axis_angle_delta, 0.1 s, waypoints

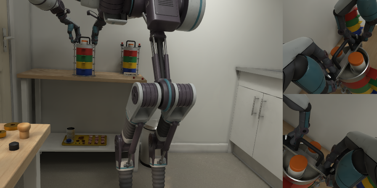R 675 224 1036, 5 9 -99, 100 -2 5, 15, tips 16 41 152, 34 74 154, 9 78 154. L 705 369 1037, -2 -10 -100, -72 69 -5, 18, tips 21 -39 153, 34 -77 155, 8 -77 154. Base. Camera -1094 406 1023, 93 -30 -20, -29 -95 7

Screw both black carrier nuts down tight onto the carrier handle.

right position: 0.0 -0.2 0.1; rotation: 0.16 0.33 -0.93 0.2; gripper: 0.0; thumb: 1.4 2.4 -0.8; index: -0.2 -1.0 -0.4; middle: -0.1 -1.5 -0.6
left position: 0.0 0.0 0.0; rotation: -0.18 0.08 0.98 0.7; gripper: 0.3; thumb: 0.2 -1.4 -0.4; index: -0.1 0.9 -0.2; middle: 0.1 0.5 -0.2
base: 0.0 0.0 0.0
